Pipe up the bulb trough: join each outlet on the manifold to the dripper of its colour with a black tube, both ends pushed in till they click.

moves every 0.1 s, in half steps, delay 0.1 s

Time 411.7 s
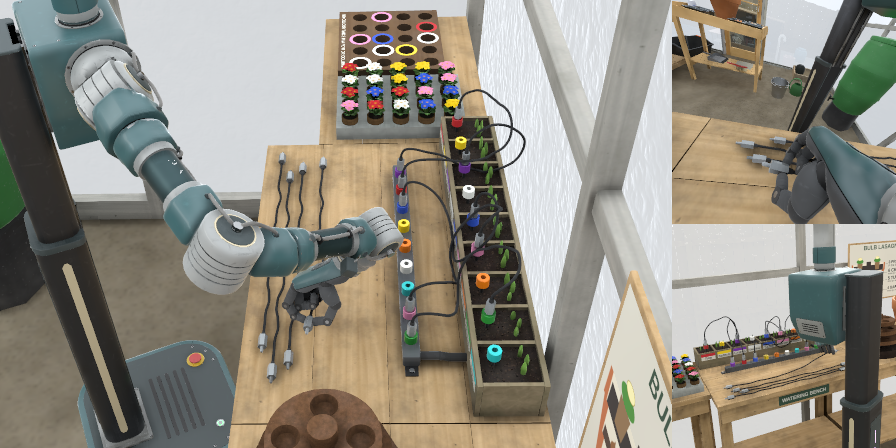C542 R477784497489593465405500530003t518534606i518559607m507545563r490542556l478542551e450705468

hold
R503492503502524489500
R507486504503546479500
R511482503502556473500t501511494i502491496
R512480505500556473500t501513493i502489495
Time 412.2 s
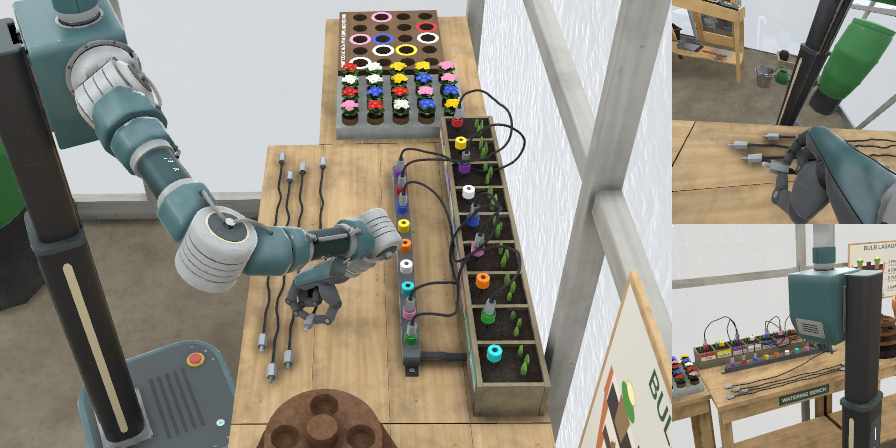C542 R478783498491594468414508550003t518534606i518559607m506545563r490543556l478542551e448701465

R512480507497556472500t501515492i502488494
R512480505495556472500t502516491i503486493
R512480505491554471500t502518489i503484491
R514480505489552470500t503520488i504483490
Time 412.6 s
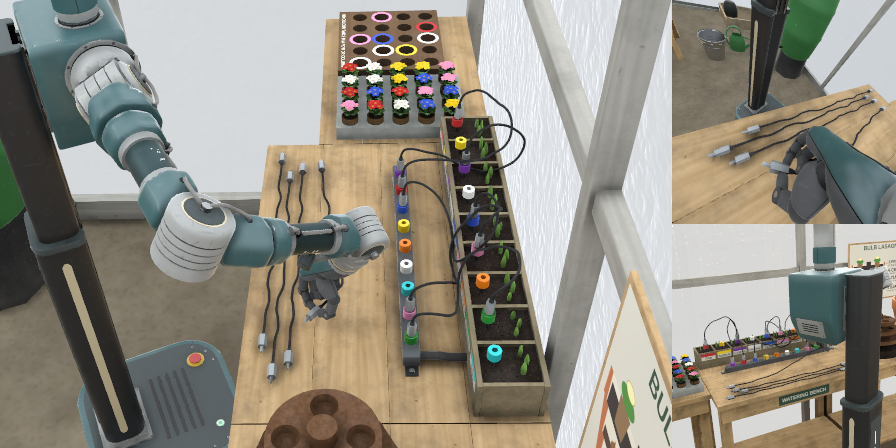C542 R481779499497594467444526579003t518534606i518559607m506545563r490543556l478542551e442689459

R512478507489550470500t502518489i503485491
R514476507488550468500t502519489i503484491
R514476507486548466500t501515492i502487494l500500499
R515476509484546467500t501510494i501491496m500500499r500501499
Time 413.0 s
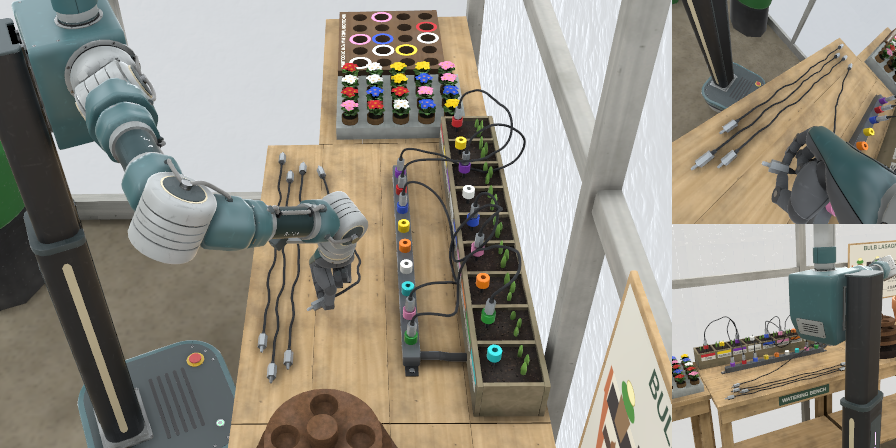C542 R485775499503591459477541589003t518534606i519559607m506545563r490543556l478542551e437678457

R516474508483544465500t501509495i502492497
R519472510483542463500e489492497
R521472509480540462500e495502497
R521474511480538460500e504514499
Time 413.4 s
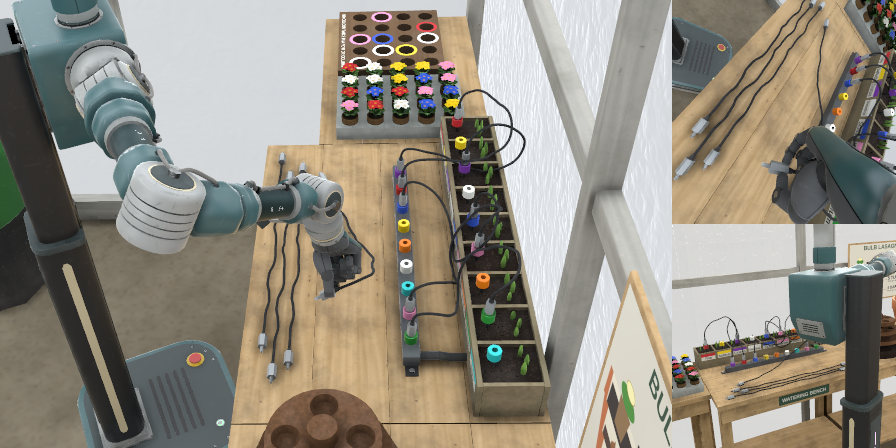C542 R489769500511583446517552584003t518534606i519559608m507545562r490544555l478542550e435673456

R524478513481536457500
R529484518481534455500t501511494i500491496m500500501r500500501
R534492522482532453500t502513493i501489495
R537498526482530451500t502515492i502488494
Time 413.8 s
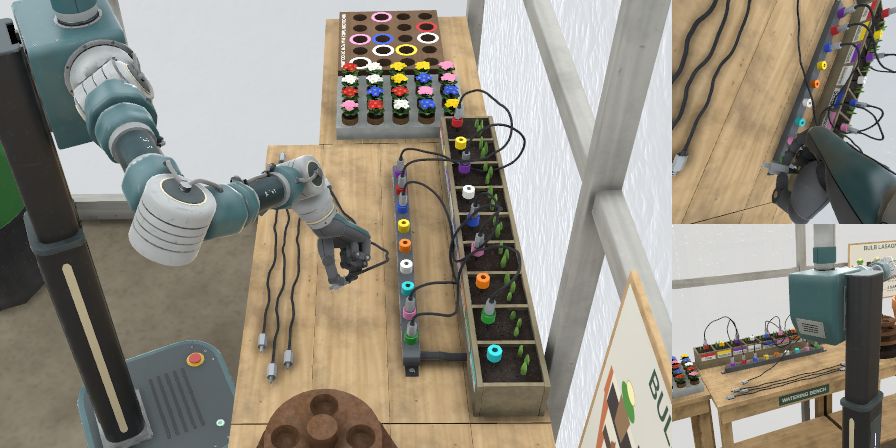C542 R496764503519569430556551565003t518534606i518559608m507545562r490544555l478542550e437679457

R540504527484530450500t502516490i503486492
R540508529485528448500t503518489i502484491
R540510529485526448500t503520488i501483490
R541510531488522449500
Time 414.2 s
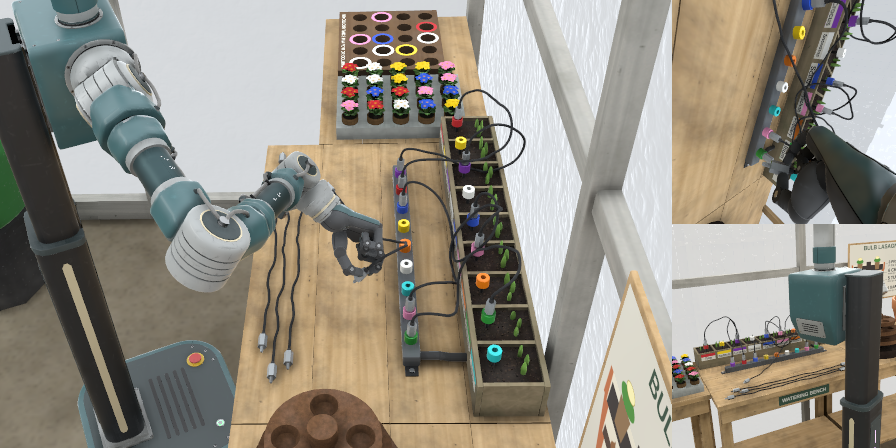C542 R505764508525552419583531546002t518534606i518558607m506545563r490544556l478542550e446699463

R543512533491514455500
R544516530493504463500i503482489
R544522530497494472500t502518490i503483490
R544528530499486478500t502519489
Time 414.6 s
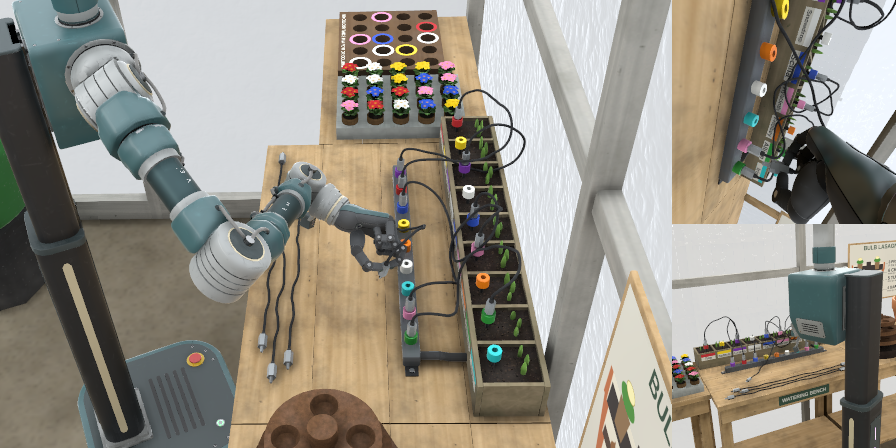C542 R513767514531540414592509537002t518535606i519558607m506545563r490544556l478542550e450716473

R544536528500482482500t502520488i503482489
R541540525498482484500
R525526517500488490500
R508508506
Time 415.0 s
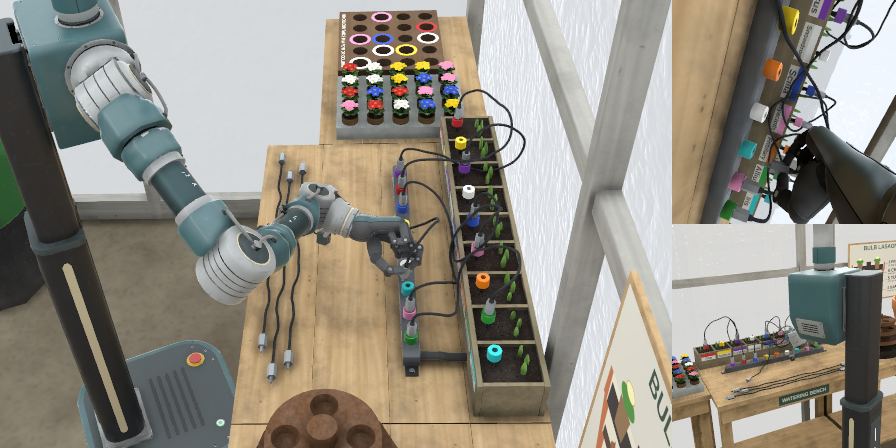C542 R524775520546534418588496548002t517535606i518558607m506545563r490544556l478542550e451723478

Rt502518489i503483490
Rt502514492i503487493m500500499r499500499
Rt501509496i501491496
hold
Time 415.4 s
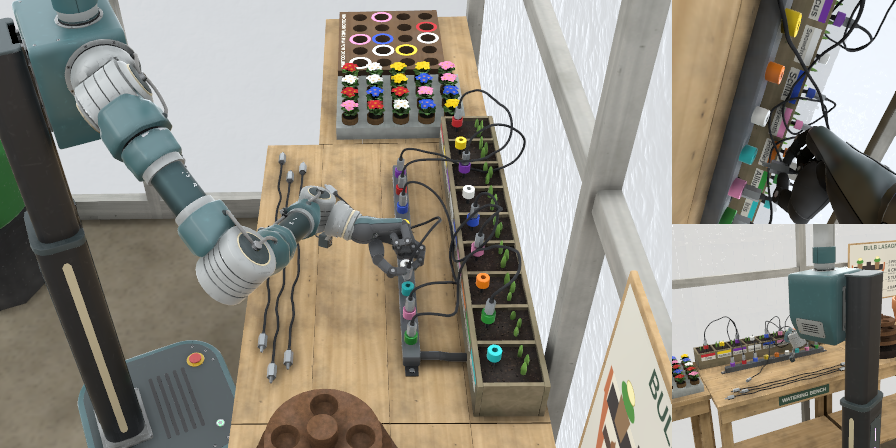C542 R525775520547534419587495549002t517534606i518558607m506545562r490544556l478542550e451724479

Rt501510495
R498498500m500500501
hold
hold
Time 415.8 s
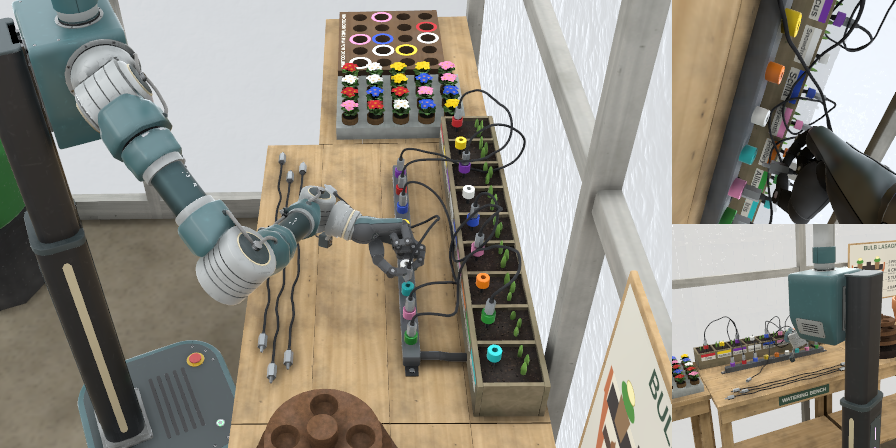C542 R525775520547534419587495549003t517534607i518558608m507545562r489543555l478542550e451724479

R499506502506500484500
R497512503512500472500
R494516501509500477500t501511494i502490495
R496512501t501510495i502491496
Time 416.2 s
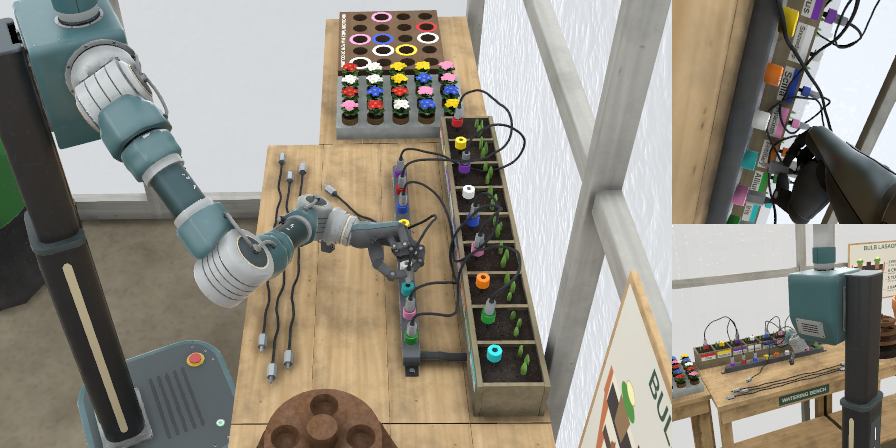C542 R525777520551532420586483548003t517534607i518558608m506545563r489543555l478542550e450726479

R499510502
R499508502
R498508500
R496510501e504498501
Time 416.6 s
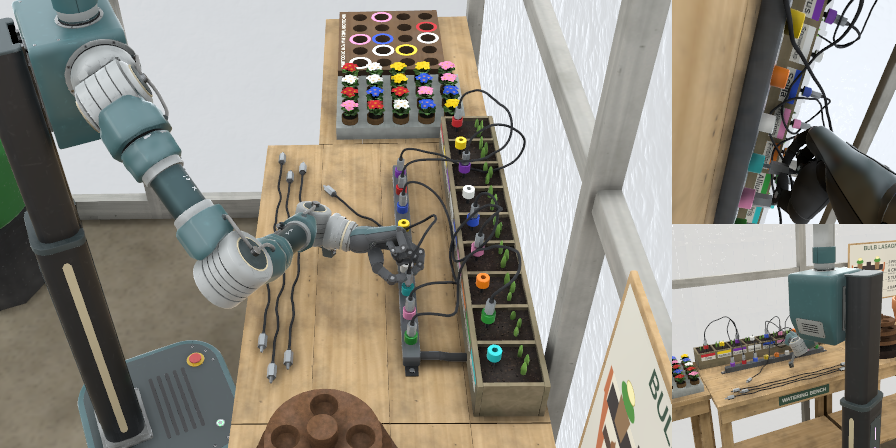C542 R525779520552531420586480548003t517534607i519558608m506545563r489543555l478542550e450728481

R496508501t502511494i501490495
R498504500500500500500t503513493i502488494
Rt503515492i502487493
Rt503517491i502485491
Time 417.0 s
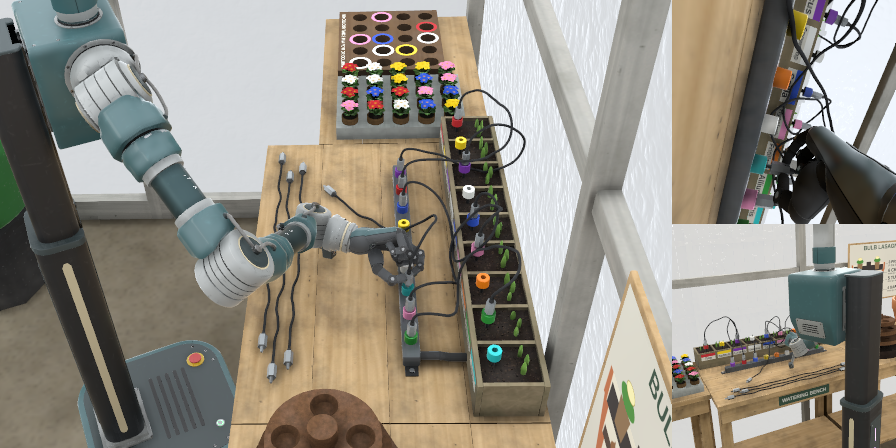C542 R525780521552531421585480548003t516534606i519558608m506545563r489543555l478542550e450727481

Rt504518490i500483490
Rt504519488i500482488
Rt505519489i502482489
R496502501499500513500t505518490i503483490
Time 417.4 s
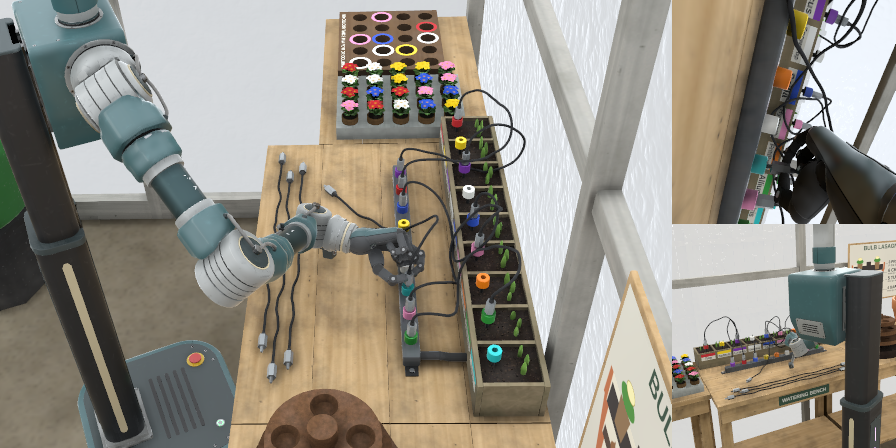C542 R525780520552532421585480548001t516535606i519558607m506545563r489543555l478542550e450728481

R494502501496498528500t505517490i503484490
R495502503500498535500i503485491
R494504501506498533500t504516491
R493504504517498527500i503485492
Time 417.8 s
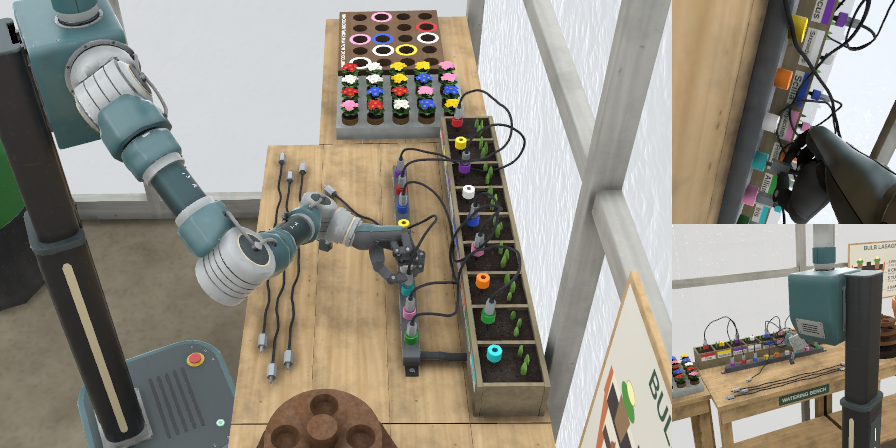C542 R525780520547538421587493548002t517535606i518558607m506545563r489543555l478542550e451725479

R493502504526498522500t502516491
R493502504532498521500
R493502504531498519500
R491500506531498519500
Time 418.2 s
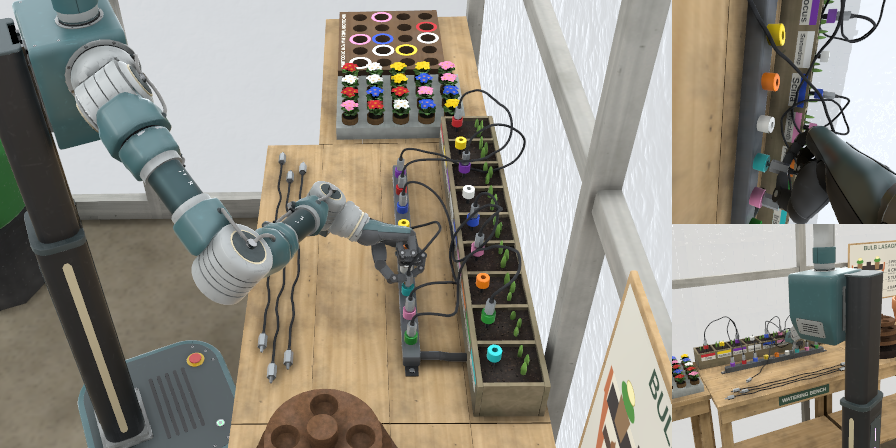C542 R525781520539560430587500549002t518535607i518559608m506545563r489543555l478542550e451719475

R491502506531498519500
R491504506524498513500
R491508506512500507500
R489510507
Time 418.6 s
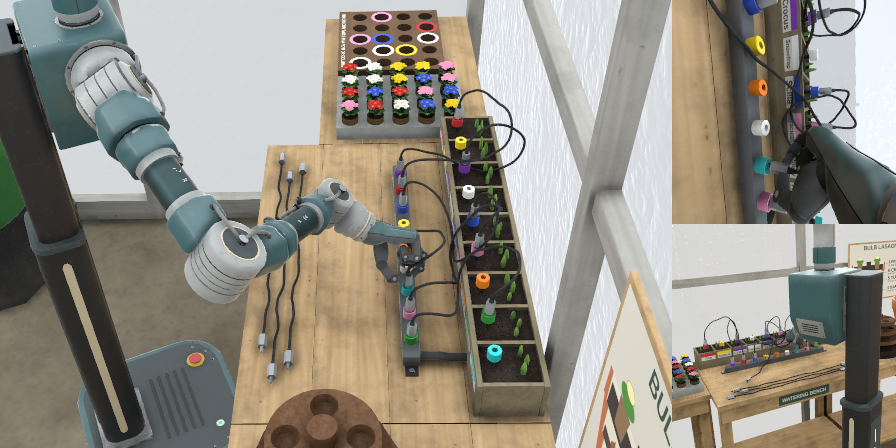C542 R524782521532575443587500549002t517535607i518559609m506545563r489543555l478542550e449713470

R491512506
R491512504
hold
R492510502
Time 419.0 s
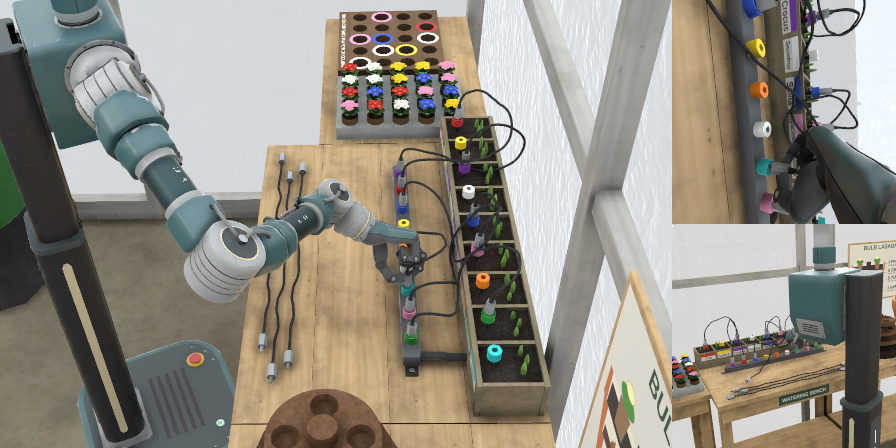C542 R524782522532576443587500549002t516535607i518559609m506545563r489543555l478542550e449713471

hold
hold
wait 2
R492512502502498501500
R490516502504498499500
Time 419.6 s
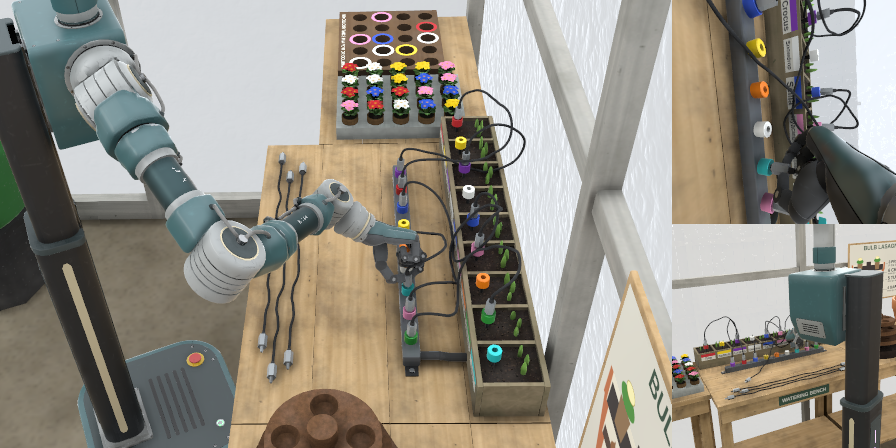C542 R524783521532576443587500549002t516535607i518559609m506545563r489543555l478542550e449713471

R490518502503500497500
R491520504501500498500
R492518502501500498500
R490520502501500498500
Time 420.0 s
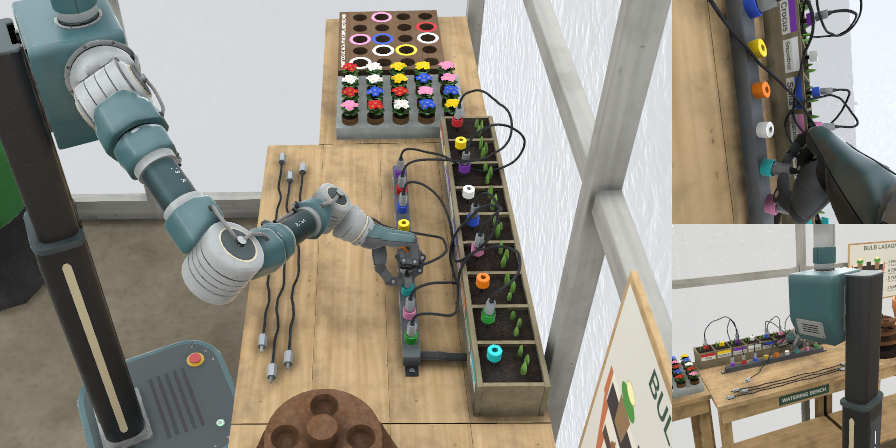C542 R524784522534576445587496549003t516535606i518559609m506545563r489543555l478542550e449714470

R490522502501500498500
R490526502502500500500
R490526502502498501500
hold
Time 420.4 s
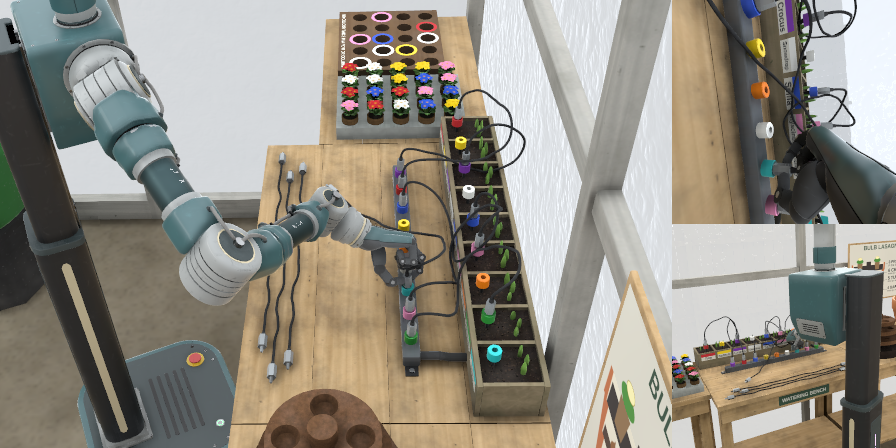C542 R524784522536576445587493548003t516535606i518560609m506545563r489544555l478542550e448714470

hold
hold
R494510501
R498500500
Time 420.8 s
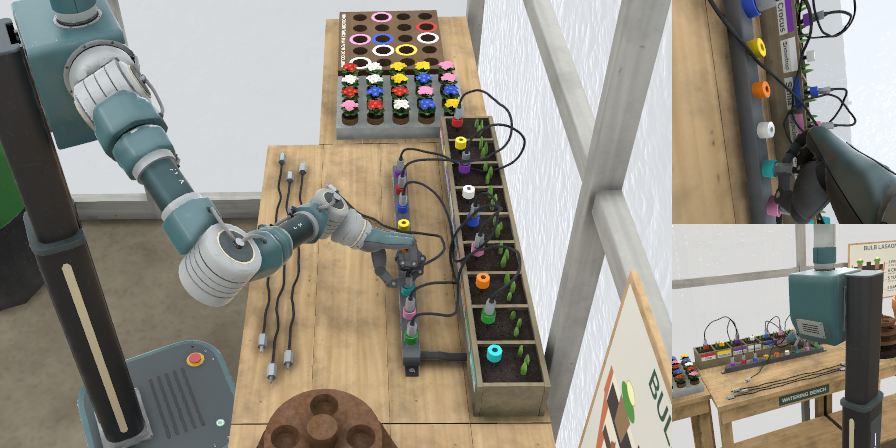C542 R524785521537576446587492549002t515535606i518560609m506545563r489544555l478542550e448714470

R498496500
R498494500
R499494502
R497494503
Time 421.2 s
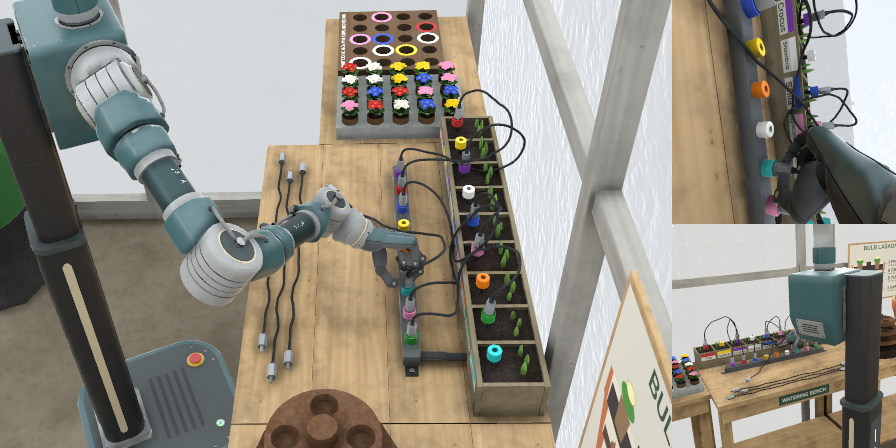C542 R524784521536577446587494549002t517535606i518559609m506545563r489544555l478542550e448714470

R497494503
hold
hold
Ri503484489r500500501
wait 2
R497494503
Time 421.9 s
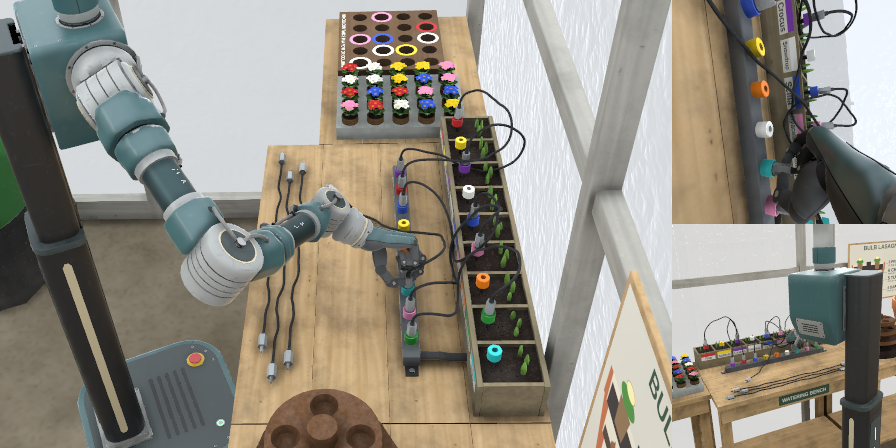C542 R524784521536576446587494549002t517535607i519559609m506545563r489544556l478542550e448713470

Rl500500501
Rt502513492i502487491m500500501r500499501
Rt501503498i500497496m500499505r500498504l501499503
Rt500494499i499506498m500498510r500498506l501498507
Rt500492500i499509499m500499509r500498508l501498505
Rt500491501i499509500m500500506r500499507
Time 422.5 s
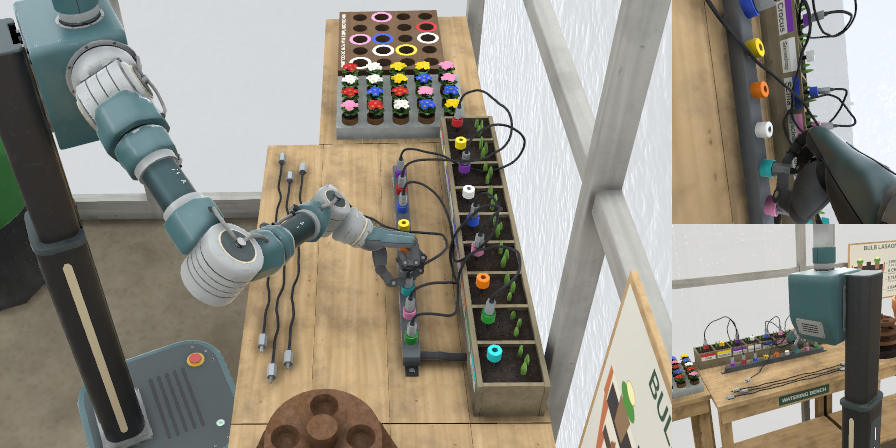C542 R524784521536576446587494549003t517534607i518560608m507544566r490542558l478541552e448713470

Rt500495500i499505500m500500503r501499507l500500502
Rt500499500i500501500
Ri500499500r500500504
R497494503l501500502
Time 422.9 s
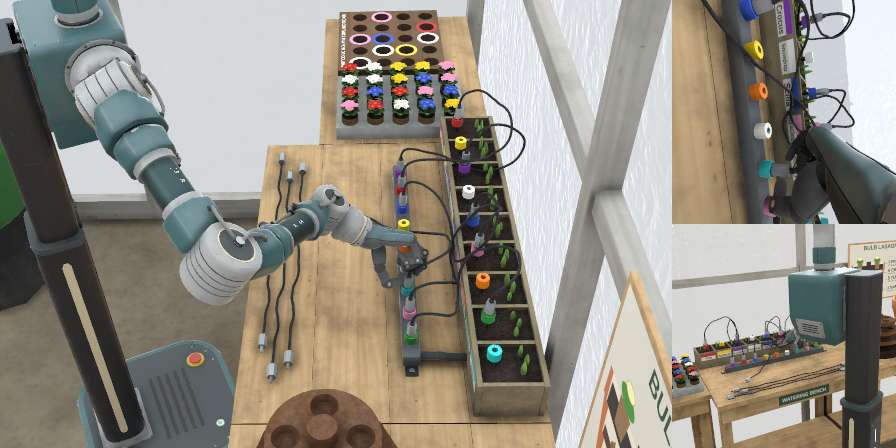C542 R524783522536576446587493549015t517526607i517569607m507543574r490540567l478540558e448713470

R492488508m499501501
R488482511
R487478515r500501500
R480470528r500500499e509492502
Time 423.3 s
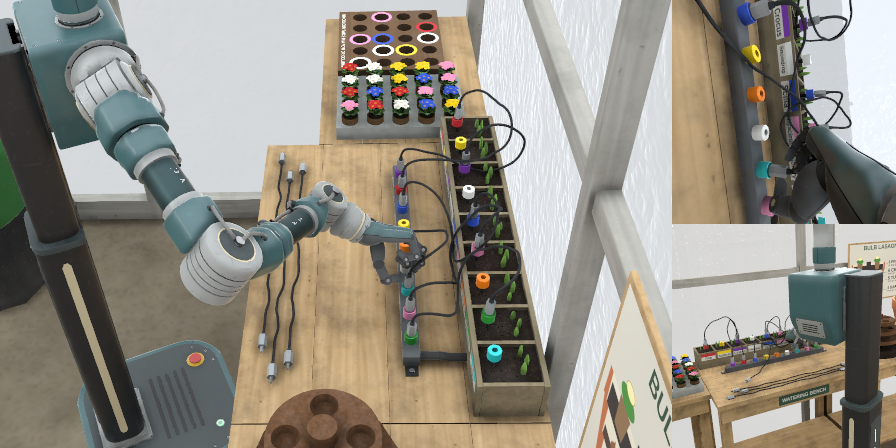C542 R523781523536576446587493549014t517526607i517568608m506544575r490540569l479539560e448713469

R467458543r500500498
R459448553r500500498
R457448558r500500498
R469462543
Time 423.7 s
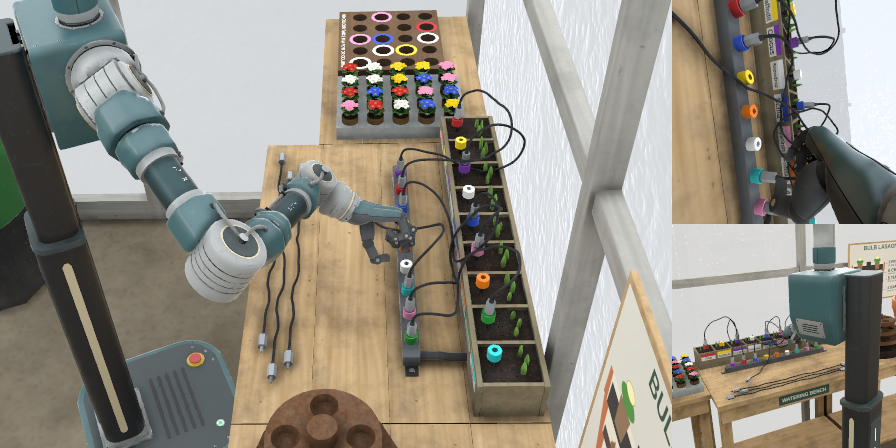C542 R518773531536576447587493549014t517527607i517568608m506544575r490540568l479540560e450713471

R486482520
hold
hold
hold
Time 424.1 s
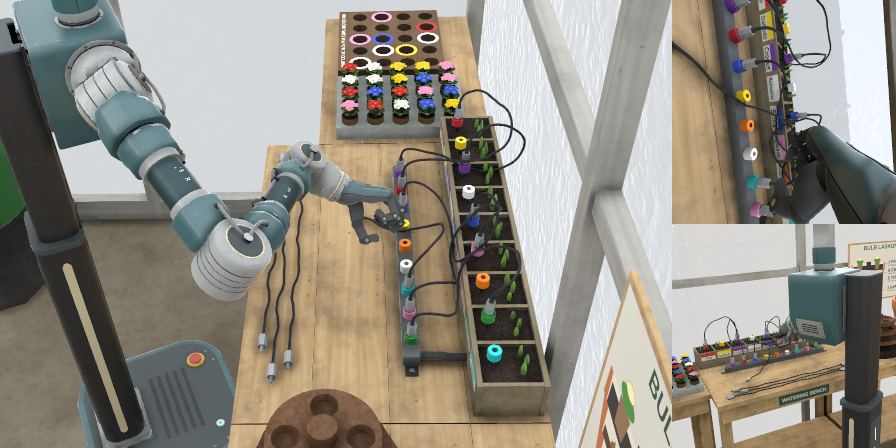C542 R514768536536576447587493549014t517527607i517568608m506544575r490540567l479540560e451715473

R483460531516502508500
R470422563533506517500
R462410581540506519500
R459428586540506521500
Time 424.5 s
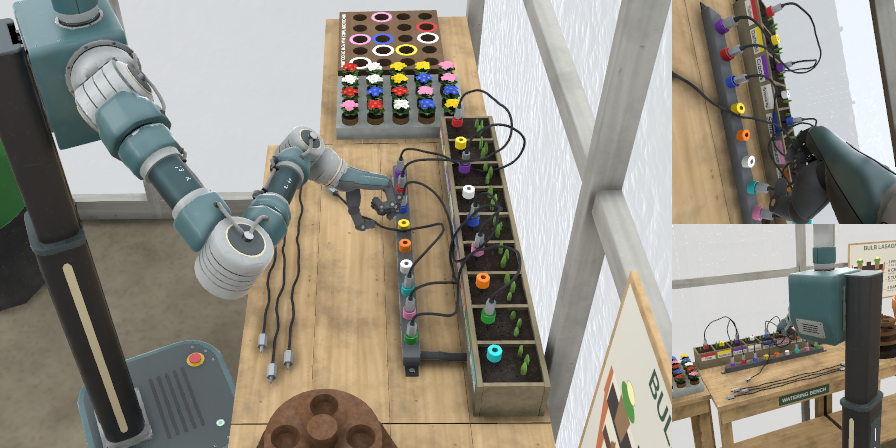C542 R511761542530584455588493546014t517527607i517568608m506544575r490540566l479540560e453713473

R456452591540506521500e525518535
R454476598540506521500e523530544
R451500605542506521500e516544550
R450518609542506521500
